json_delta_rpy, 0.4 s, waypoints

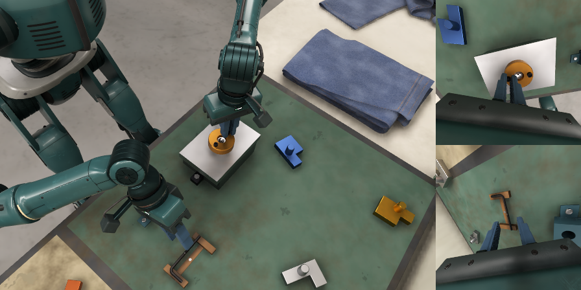R 579 -164 50, 50 0 -87, -87 0 -50, 36. L 508 80 92, 0 0 -100, -45 -89 0, 9. Base. Camera 739 -323 746, -29 46 -84, 78 62 7

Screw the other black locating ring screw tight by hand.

{"right": {"position": {"x": -0.3, "y": -0.3, "z": 0.3}}, "left": {"position": {"x": -1.0, "y": -1.9, "z": 1.6}, "rotation": {"roll": -0.5, "pitch": -0.2, "yaw": -18.5}, "grip": 0.21}}
